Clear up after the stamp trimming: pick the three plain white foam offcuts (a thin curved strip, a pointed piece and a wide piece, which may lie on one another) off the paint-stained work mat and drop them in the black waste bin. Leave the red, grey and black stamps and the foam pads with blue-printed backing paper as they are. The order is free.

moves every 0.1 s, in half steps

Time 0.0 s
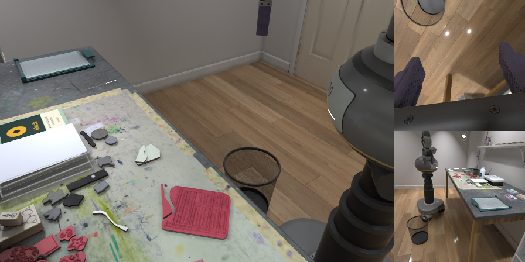C536 R544564457500600500479500402094e573432426

R500500500500500500460
R493498488500502500460
R483494472500504500460
R469488445500506500500
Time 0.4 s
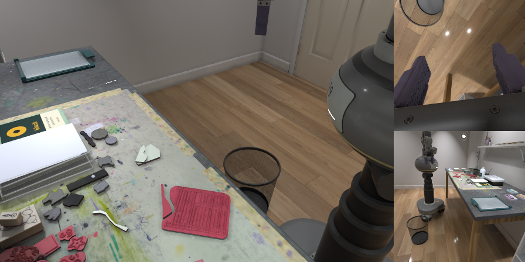C536 R542564454500600500478500403068e572432425

R453484421500508500460
R442482403500510500476
R436482395500510500500
R436480393500508500500
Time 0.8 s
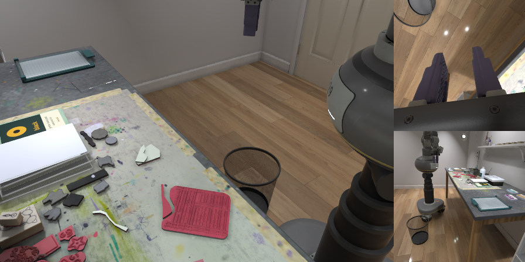C536 R531561436500600501472501404034e566428414

R436480393500508500500
R437480391498510499500
R435480390498510501500
R434480392499510502500
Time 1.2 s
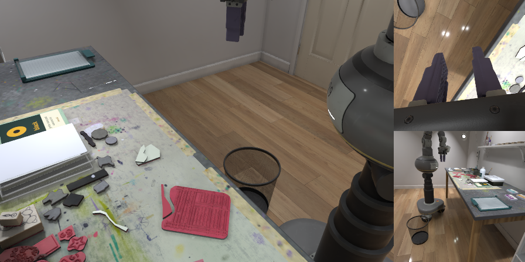C536 R519557416500600500466500406034e561426401

R436480393500510500500
R434480392500510500500
R434480392498510499500
R436480393498510501500
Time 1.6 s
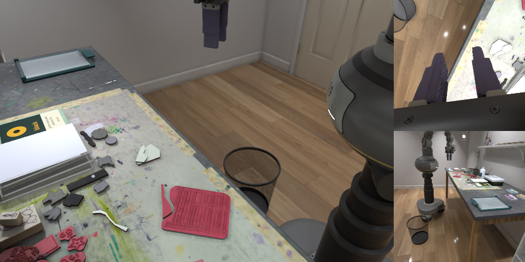C536 R507553396501600500460501409034e557426390

R437480391499510502500
R437480391499510502500
R435480390500510500500
R434480392500510500500
